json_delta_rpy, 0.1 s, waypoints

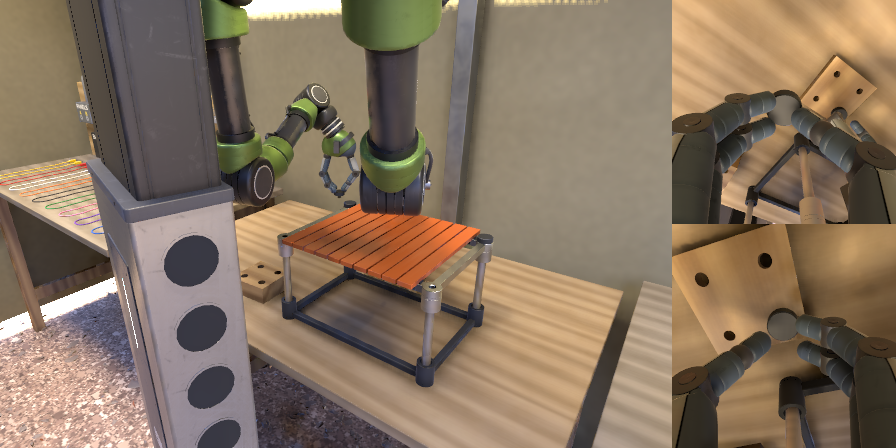R 451 212 56, 0 0 -100, 11 -99 0, 19, tips 0 -19 145, 12 17 147, -12 17 147. L 428 350 189, 0 0 -100, 70 -71 0, 12, tips 0 14 144, 12 -15 146, -12 -14 146. Base. Camera -251 -594 557, 53 76 -38, 81 -58 -1

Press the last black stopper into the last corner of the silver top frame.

{"right": {"position": {"x": 0.1, "y": 0.5, "z": -22.9}, "rotation": {"roll": 0.0, "pitch": -0.1, "yaw": 0.0}, "thumb": {"thumb_x": 0.0, "thumb_y": 0.0, "thumb_z": 0.1}, "index": {"index_x": 0.0, "index_y": -0.8, "index_z": -0.7}, "middle": {"middle_x": 0.0, "middle_y": -0.5, "middle_z": -0.7}}, "left": {"position": {"x": 0.2, "y": 0.0, "z": -0.1}, "grip": 0.00, "thumb": {"thumb_x": 0.0, "thumb_y": -13.0, "thumb_z": -5.0}, "index": {"index_x": 0.0, "index_y": 9.0, "index_z": -4.0}, "middle": {"middle_x": 0.0, "middle_y": 9.0, "middle_z": -4.0}}, "base": {"forward": 0.1, "left": 0.2, "turn_left": 0.0}}
